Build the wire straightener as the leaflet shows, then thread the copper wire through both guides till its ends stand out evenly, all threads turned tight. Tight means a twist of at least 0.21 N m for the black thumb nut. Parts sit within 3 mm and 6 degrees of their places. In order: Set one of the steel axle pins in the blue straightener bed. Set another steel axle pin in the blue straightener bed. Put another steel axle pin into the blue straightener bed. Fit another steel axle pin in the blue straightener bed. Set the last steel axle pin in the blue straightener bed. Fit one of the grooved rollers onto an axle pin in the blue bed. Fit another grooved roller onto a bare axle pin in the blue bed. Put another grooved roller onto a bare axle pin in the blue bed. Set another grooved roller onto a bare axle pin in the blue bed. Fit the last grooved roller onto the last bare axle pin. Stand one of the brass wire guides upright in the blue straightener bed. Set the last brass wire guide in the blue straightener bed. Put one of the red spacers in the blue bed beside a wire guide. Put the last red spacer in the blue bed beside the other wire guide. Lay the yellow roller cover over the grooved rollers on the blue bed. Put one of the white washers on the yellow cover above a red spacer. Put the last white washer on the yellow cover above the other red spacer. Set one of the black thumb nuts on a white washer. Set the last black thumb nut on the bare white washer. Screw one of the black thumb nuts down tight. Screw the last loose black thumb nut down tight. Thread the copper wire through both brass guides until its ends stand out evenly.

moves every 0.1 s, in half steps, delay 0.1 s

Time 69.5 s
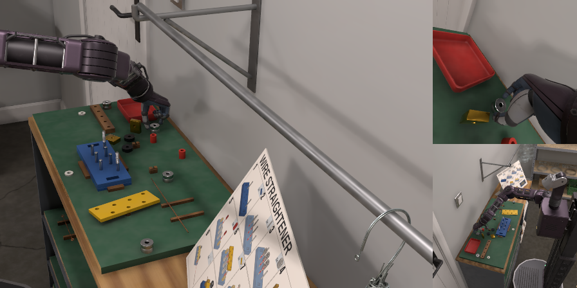C528 R465700647499600500571500570020t513517605i512562605m506536562r492534555l482533550e441624571

hold
hold
hold
R497500500t500505500i500495500
hold
Rt500505500i500495500
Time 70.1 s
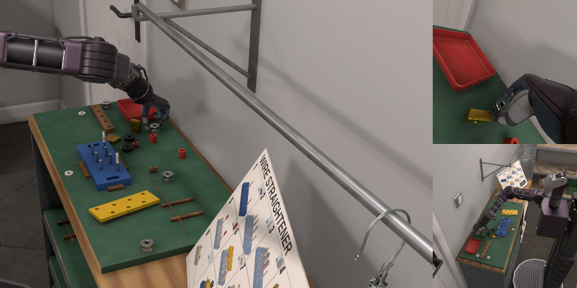C528 R465700647500600500571500570014t513521605i513559605m506536562r492534555l482533550e441625571

Rt500505500i500495500
Rt500505500i500499500
Rt500503499i501496499
Rt500508498i501491498m500500498r500501498l501500498
Rt501511496i502487496m500500497r500500497
R498486499t501511497e503484500
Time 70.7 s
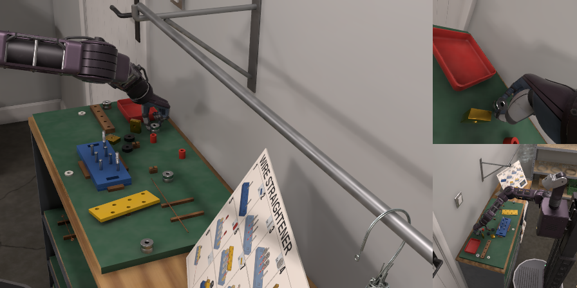C528 R465701647500600500571500570011t513522604i513557605m506536560r492534554l482533549e441625571

R495470493t501512497i502487497m500500497r500500498l501500498
R487444475t501513497i501488497m500500497r500500498
R478430452r500500498l500500498
R468432421m500500497r500500498l500500498
R457448397e504460392
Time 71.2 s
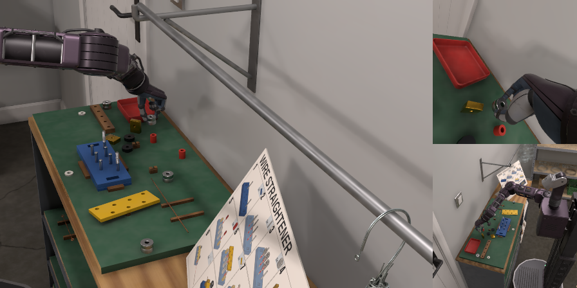C528 R461688638500600501571500570011t513522604i512556605m506536556r492534551l482533546e444616560

R451472383m500500497r500500498l500500498
R449488379
R448498377
R449500379m500501499r500501498l500501499
R452500387497498500500e455500387
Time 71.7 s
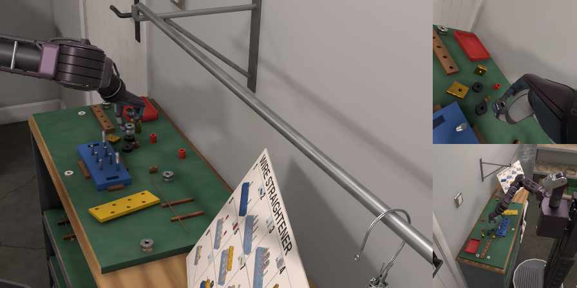C528 R450685608500600501571499570011t513522604i512556605m506537553r492534549l482533544e439614529

R456502401e454496404
R467508429
R478514455
R490512478r499501499l500501499
R497508495
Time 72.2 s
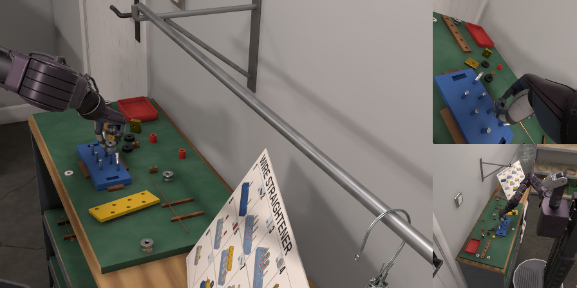C528 R443687592500600500570500571012t513522604i512556605m506537553r492535547l482534543e431614514

R499504502
hold
hold
R499502502
R497504503500502500500
R496506505
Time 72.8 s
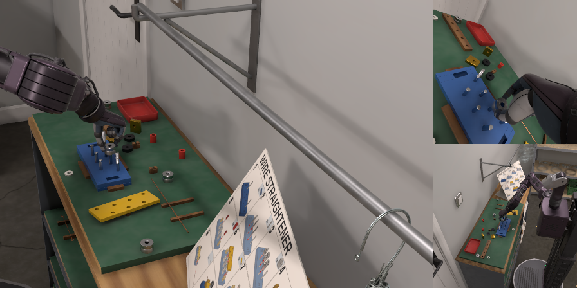C528 R443688592500600500571500570012t513522604i512556605m506537553r491535547l482535543e431615514

R497508503
R499510502
R499510502
R499508502
R499506502
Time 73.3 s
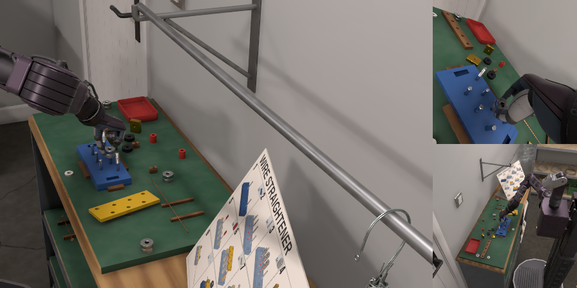C528 R443690592500600500571500570012t513522604i512556605m506537553r491535547l482535543e431616515

hold
hold
hold
R499510502
R499518502
R499524502
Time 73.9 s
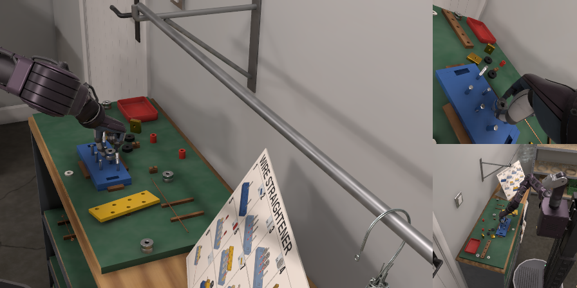C528 R443693592500600500571500570012t513522604i512556605m506537553r491535547l482535543e432618516

R499522502
hold
R499504502
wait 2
R497502500t501509498i502491498r500501500
Rt500503499i500497499
R499502502t500499500i500501500r500499500
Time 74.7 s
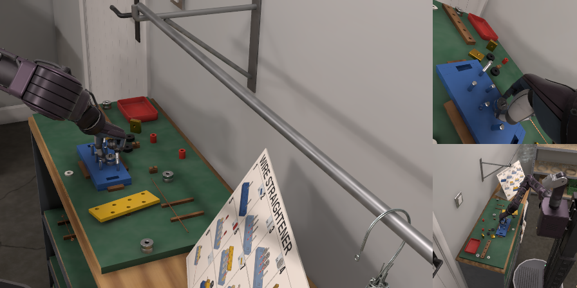C528 R443696592500600500571500570012t513522604i512557605m506537553r491536547l482535543e432619516

R499500502t500497500i500503500r500499500
R502486501t500495500i500505500
R508464499t500499500i500501500
R532436491500504500500t500497500i500503500m500499502r500500501l500500501
R561418479500508500500m500500505r500499503l501498502e482450466
R596432469500512500500m499500506r500499506l501498504e484458470
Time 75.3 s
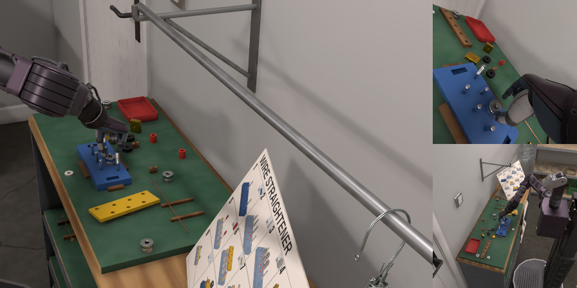C528 R449685590500600500573500569019t512518604i512561605m506537555r491534548l482535543e430613512

R621462462500516500500m499500505l500499503
R629514458500518500500m500500505l500500502
R621552462498516499500r500500502l500500503
R589560471498512499500m500500502r500500502l500500502
R557546483m500500501
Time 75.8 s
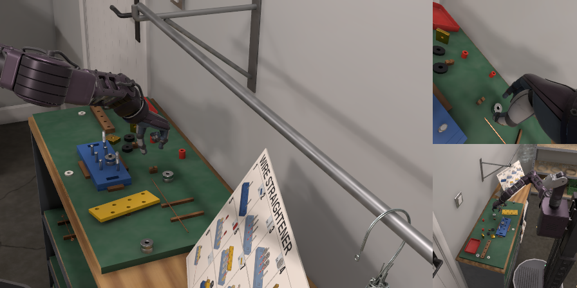C528 R476687581499600500580501559020t512517604i512562605m506537561r492534553l482533548e431612514

R523526491500504497500r500500502l500500501
R507512498
hold
R499500502500500500500l501500501
hold
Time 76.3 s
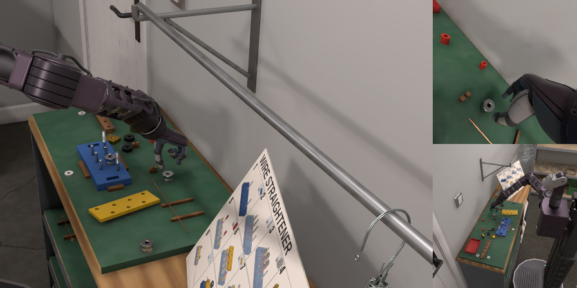C528 R481692580500600500582500557020t512517604i512562605m506537562r492534555l482533549e433614516

hold
R496500502
hold
hold
R495506506
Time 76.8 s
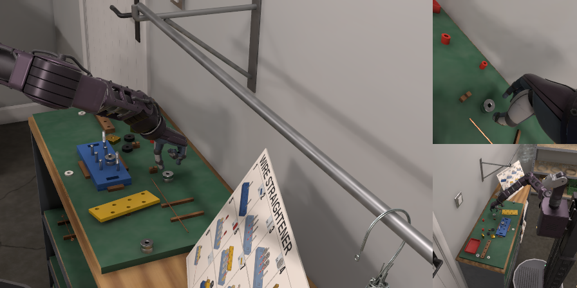C528 R481692580500600500582500557020t512517604i512562605m506537562r492534556l482533550e433614516

R491514511
R490518512
R490520512
R493526508
R496530505
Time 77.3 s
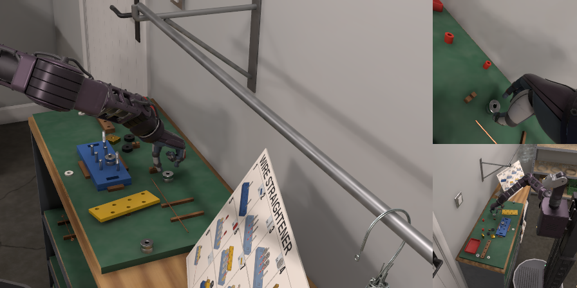C528 R479696582500600500582500557020t512517604i512562605m506537562r492534556l482533550e434617518

R499522502
R499512502
hold
R499502502
hold
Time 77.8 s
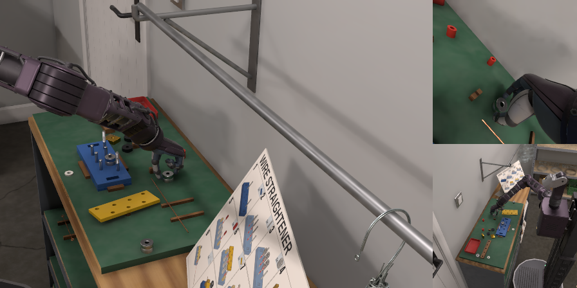C528 R479700582500600500582500557020t512517604i512562605m506537562r492534556l482533550e434619519

hold
R497498500
Rt500505500i500495500
R497500500
Rt500505500i500495500
Rt500504500i500495500
Rt500499500i500495500
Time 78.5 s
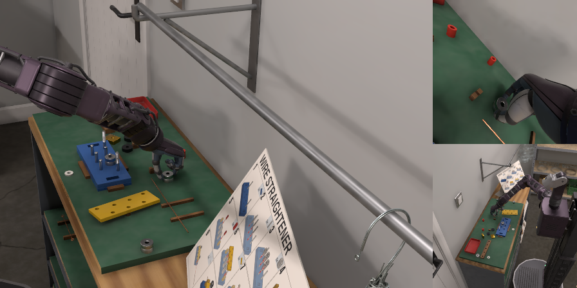C528 R479700582500600500582500557013t512521605i512558606m506537562r492534556l482533550e434619519

Rt501503499i501496499
Rt501508498i502492498m500500498r500500498l500500499
Rt501514497i502490497m500500497l500500498
R499492502t501513497r500500497
R496480502t501513497i501489497m500500497l501500498
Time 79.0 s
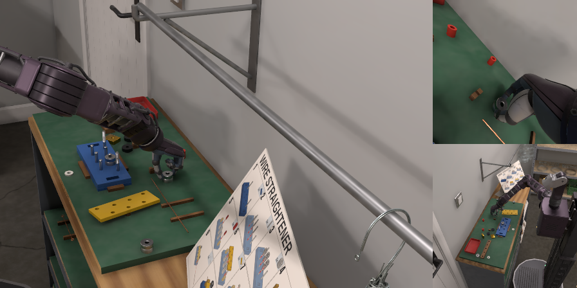C528 R479700582500600500582500557011t513522604i513556605m506537559r492534554l482533548e434619519

R485460508m500500497r500500498l501500498
R464436517r500500498
R438428528m500500497r500500498l500500498
R412438540
R393462550m500500498r500500498l500500498
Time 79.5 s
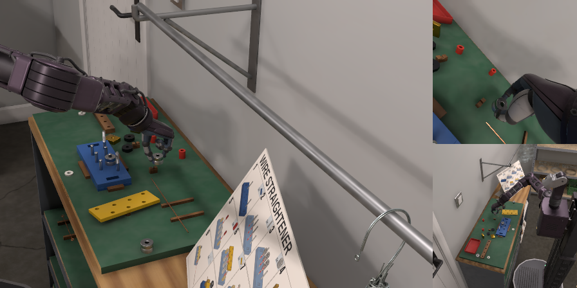C528 R468687587500600500582500557011t513522604i513556605m506537555r492533551l482533546e432614515

R386482555m500500498r500500498e511504518
R387496553e519510533
R396498550e523514544
R416504538m500501499r500501499l500501499e520518541
R444510528e515518534
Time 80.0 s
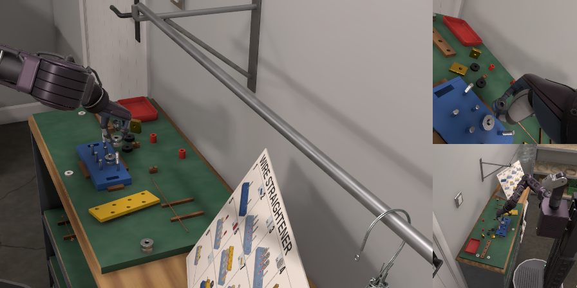C528 R443685599500600500582500557012t513522604i513556605m506537553r492533549l482533544e436617523

R468514515e509514521
R486512507
Rr500501499l500501499
R499502502
hold
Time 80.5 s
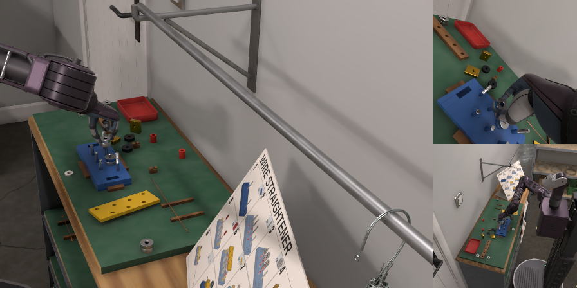C528 R439687601500600500582500557012t513522604i513556605m506538553r492535548l482535543e437619526

hold
R496502502t502512497r499501499
R497504503
R497506503
R499508502
R497510500
R499510502
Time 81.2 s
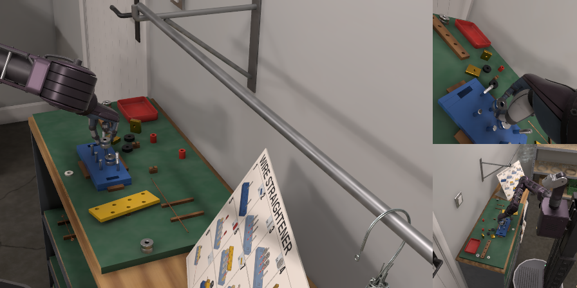C528 R438689601500600500582500557012t513522604i513556605m506538553r491536547l482535543e437621526

R499508502
R499506502
R497504500
hold
hold
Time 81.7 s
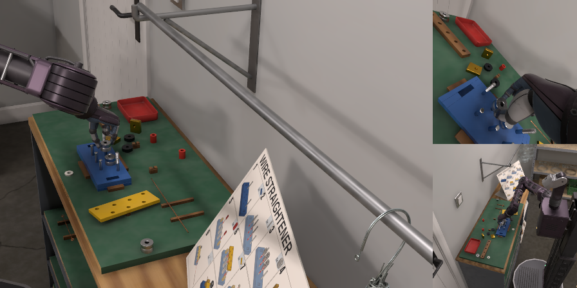C528 R438691601500600500582500557012t513522604i513556605m506538553r491536547l482535543e437622527

hold
R499508502
R499518502
R499524502
R497522500
R497514500
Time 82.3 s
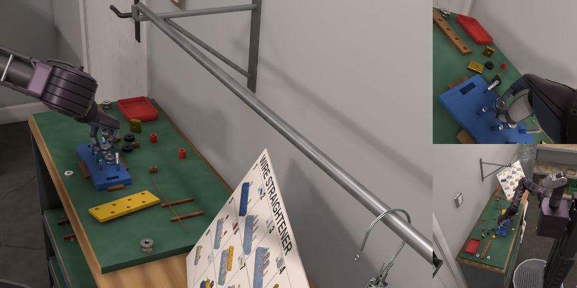C528 R439695601500600500582500557012t513522604i513556605m506538553r491536547l482535543e437624527

hold
hold
R499502502t500509498i501491498
Rt500503499i500497499
Rt500499500i500501500
R499500502t500497500i500503500
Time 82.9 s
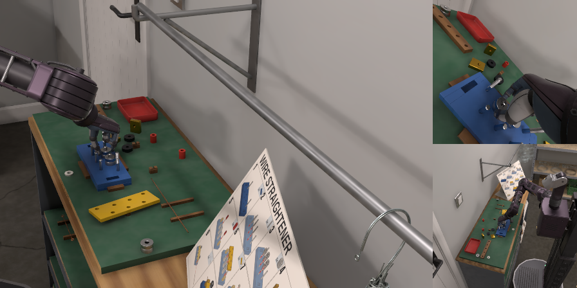C528 R438696601500600500582500557014t513521604i513558605m506538553r491536547l482535543e437625528

R499486504500498500500t500496500i500504500
R498466511500496500500t500499500i500501500
R494440534500488500500t500497500i500503500m500500501r500499501l500500501e513462519
R490424563500478500500m500499504r500498502
R486434602500464500500m500498506r500499505l501498504
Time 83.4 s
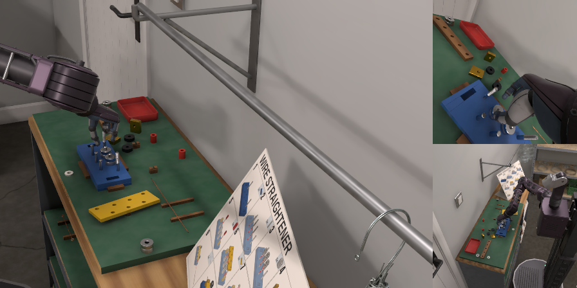C528 R438686607500600500577500564019t513518604i513561605m506538554r491535548l481535543e439618531

R482460627500454500500m500499506r500499504l501497504
R482482643500448500500m500500505l501498505e524476619
R482494646500448500500m500501504r500501503l500500503e514482624
R479498646500446500500r500500504l500500502e503484627
R477500645501446498500r500500503e493486624
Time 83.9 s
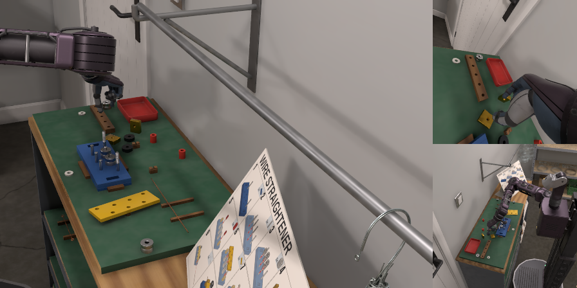C528 R433680641499600499544501590020t513517604i513562605m506537562r491534554l482533549e444613560

R479502646503446500500l500500501e482484630
R480510645502448501500e470490633
R484528637503452500500e457512632
R485548624501456498500e448548614
R488552593501466498500e453566581
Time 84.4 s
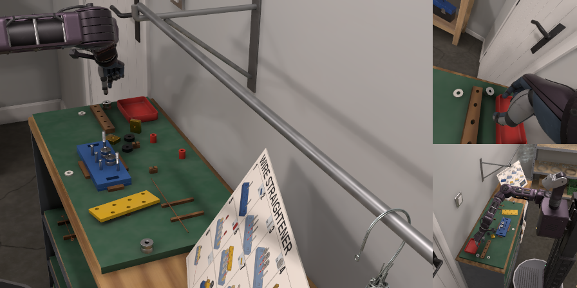C528 R428686676500600499501501600020t513517604i513562605m506537562r491534555l482533550e435614592

R491540559503478500500e464560554
R498526527
R499514507501496498500
R500506500
hold
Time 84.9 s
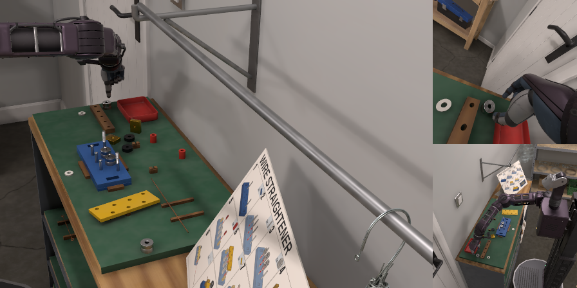C528 R428692684500600500491500600020t513517604i513562605m506537562r491534555l482533550e430623599

hold
hold
R493508499
R489514498500502500500
R484520497
R486520498
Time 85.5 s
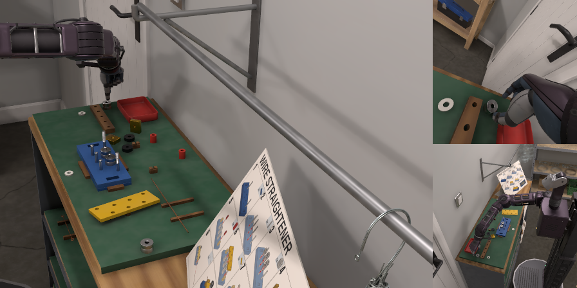C528 R426694683500600500492500600020t513517604i513562605m506537562r491534555l482533550e430624600

R490524499
R494528500
R497524500
R498516499
hold
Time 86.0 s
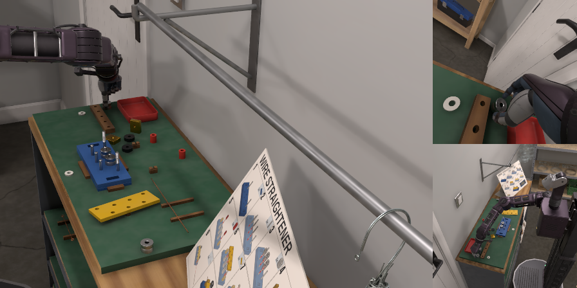C528 R425700683500600500492500600020t513517604i513562605m506537562r491534555l482533550e428628600

hold
hold
R499500502t500505500i500495500
hold
Ri500495500
Rt500504500i500495500
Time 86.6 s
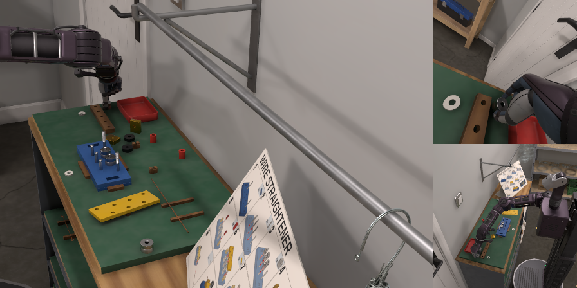C528 R425701683500600500492500600014t513520604i513558605m506537562r491534555l482533550e428628600

Rt500501500i500498500
Rt500506498i501493498m500500499r500500499
Rt500511497i501489497m500500497r500500497l501500498
R498498499t501512497
R498486496t501512497i502489497m500500497
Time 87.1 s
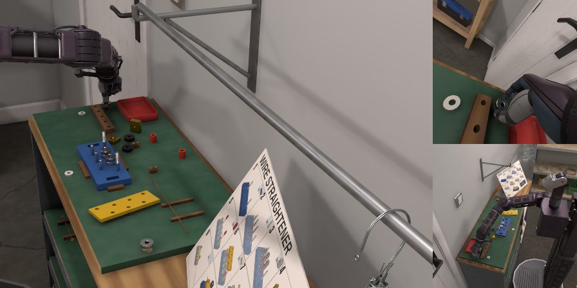C528 R425700683500600500492500600012t513522604i512556605m506537559r491534553l482533548e428628600

R499468492m500500497r500500498l501500498
R499442470501496498500i502488497r500500498
R503420444500490500500m500500497r500500498l500500498e544428446
R508412409500484500500
R509418383499480502500m500500498r500500498l500500498
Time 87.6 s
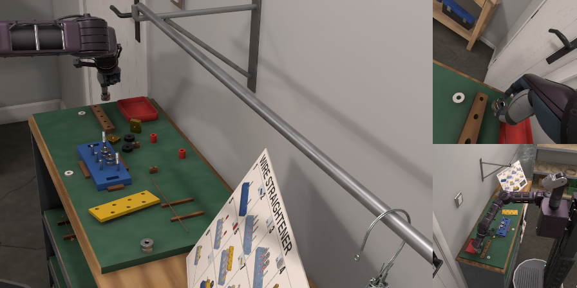C528 R426686673500600500486500599012t513522604i513556605m506537556r492534551l482533546e436615590

R508444366499478502500m500500498r500501498
R509468362499476502500
R510488360499476502500
R510494360499476502500m500501498r500501498l500501499
R509498362499476502500e498502368
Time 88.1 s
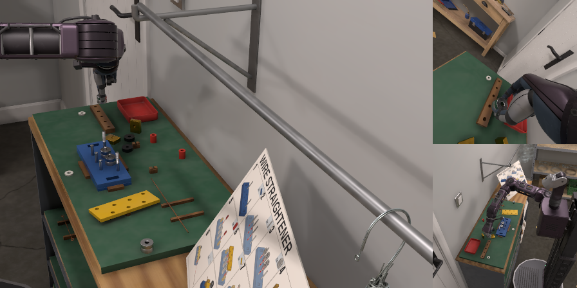C528 R430678636500600501466499594012t513522604i513556605m506538553r492535548l482534544e444611556

R507500363499476502500e487502375
R509502362498474499500e476506373
R510506363500476500500e464518376
R510520373499478502500e461518395
R506536389499480502500
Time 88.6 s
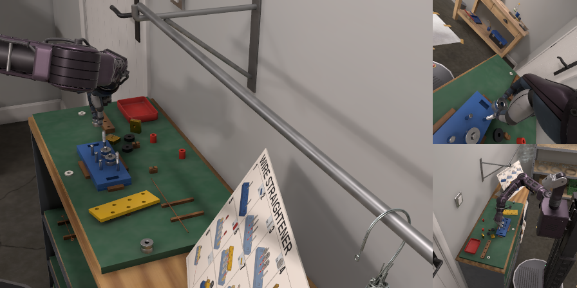C528 R433681603500600501448499585012t513522604i513556605m506538552r492535547l482534543e438613526

R504540416497484500500
R503534447497490500500
R500520476
R499510492
R500504500
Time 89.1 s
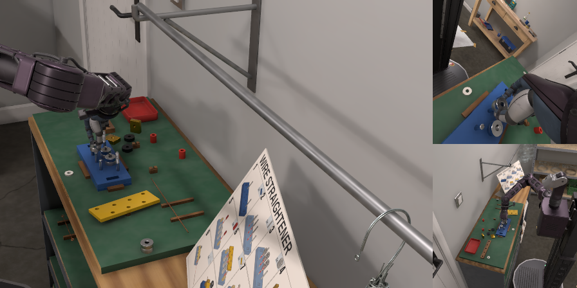C528 R434687593500600500443500582012t513522604i513556605m506538552r492535547l482534543e433616518

hold
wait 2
R499500502
R497502503501498498500
R497506503
R499508502500500500500
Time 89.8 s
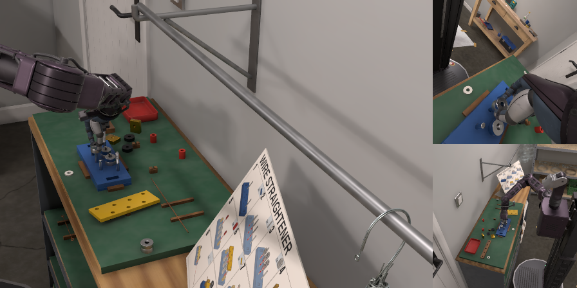C528 R434688593500600500442500582012t513522604i513556605m506538552r492535547l482534543e434617518

R499510502
R499510502
R497508500
R497506500
hold
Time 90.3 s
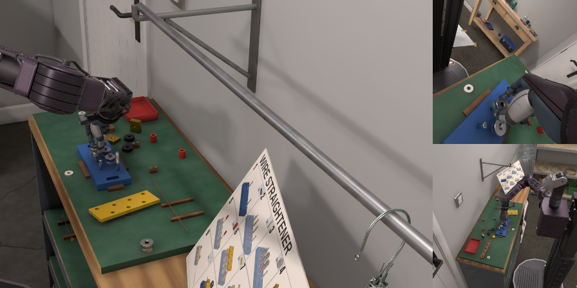C528 R434690593500600500442500582012t513522604i513556605m506538552r492535547l482534543e434618519

R499500502
hold
hold
R499508502
R499518502
R499524502
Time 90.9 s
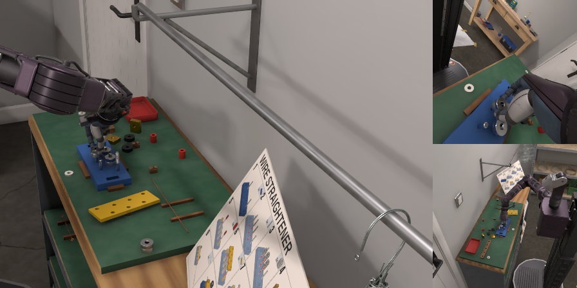C528 R434692594500600500443500582012t513522604i513556605m506538552r492535547l482534543e434619519

R497522500
R497514500
hold
hold
hold
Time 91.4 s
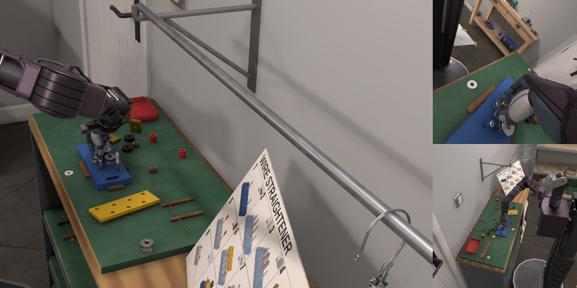C528 R434696593500600500442500582012t513522604i513556605m506538552r492535547l482534543e434620520

R499500502t500506499i500494499
R499502502t500499500i500499500
Rt500498500i500502500
R499498502t500496500i501504500
R500486500
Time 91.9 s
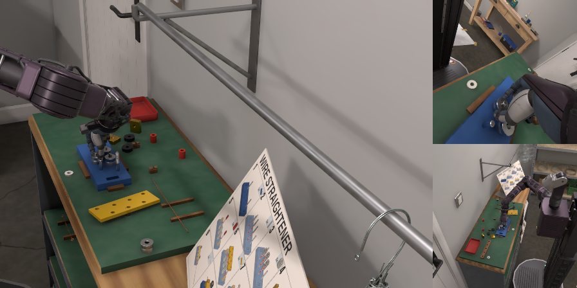C528 R434696594500600500443500582015t513520604i513558606m506538552r492535547l482534543e434620520

R503470497500504500500t500501500i500501500
R513448488500516500500t500499500i500502500m500499504r500500501l500500501
R529436475500530500500t500499500m500498506r500499505l500499504
R551448460500550500500t500498500m499500506e465470443
R564470447500564500500m499500505
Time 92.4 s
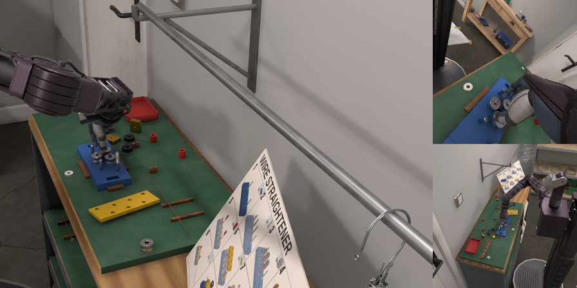C528 R438685590500600500455500589018t513518604i513561606m506537557r492534550l482533545e430615512

R575488438500574500500m500500504r500500502
R579496436500578500500m500499504r500500502l501500501
R581498435498580499500m500500502l501500501
R582498433498580499500m500500501r500500502l500500501
R581500435498578499500r500500502l500500501
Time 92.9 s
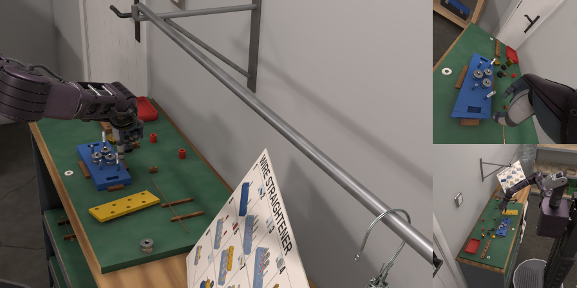C528 R458683574500600500519500598019t513517604i513562606m505537562r492534554l482533548e420614500

R582500436500578500500l500500502
R582500436500578500500
R581498435498580499500
R579498436498580499500
R582500436498580499500
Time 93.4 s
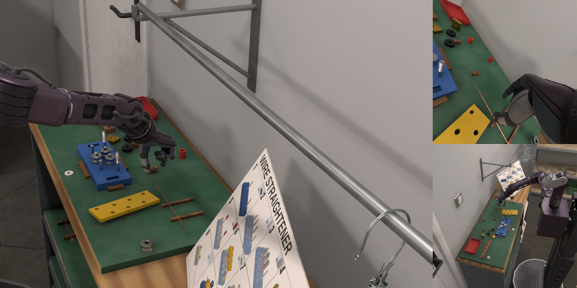C528 R478683557499600500576500565019t513517604i513562606m505537562r492534555l482533550e418614498

R582500436498580499500e525496519
R582500436498578499500
R582498436498580499500
R579506436497578500500
R575520441497574500500
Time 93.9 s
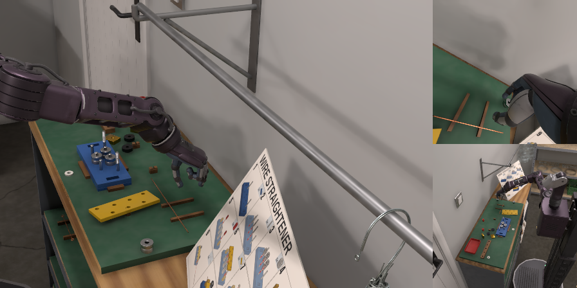C528 R499683541499600501600501501019t513517604i513562606m505537562r492534555l482533550e425614506

R566536449498566499500
R550540464498550499500
R530532478497530497500
R514520491497514500500
R501510498
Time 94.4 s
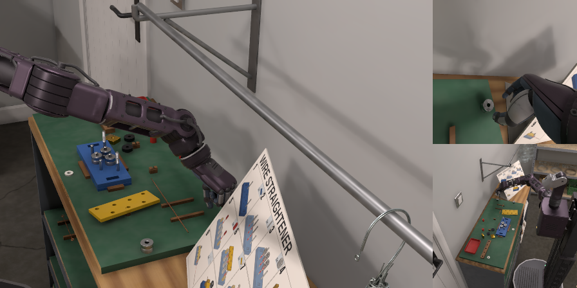C528 R513691530500600501591500459019t513517604i513562606m505537562r492534555l482533550e433619518

R497504503
R499500502498500499500
hold
hold
hold
